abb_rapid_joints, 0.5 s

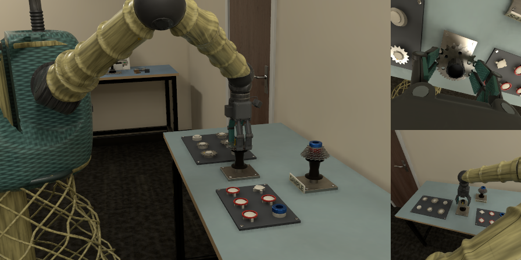R joints 150 55 17 120 -70 -61 51, 607 -399 115, 0 1 -100, -22 -98 -1, 79. Torso joints 616. Base. Camera -95 -1578 564, 40 87 -28, 91 -42 -3
MoveAbsJ [149.5,55.2,16.9,119.6,-69.9,-60.5,51.1], vmax, fine, tool0;
g_MoveTo 78.8;
Set_torso [615.7];
Set_base [0.0,0.0,0.0];

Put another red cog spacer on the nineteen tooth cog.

MoveAbsJ [150.6,55.1,16.9,119.5,-69.0,-61.3,50.7], vmax, fine, tool0;
g_MoveTo 89.0;
Set_base [0.1,0.0,0.0];
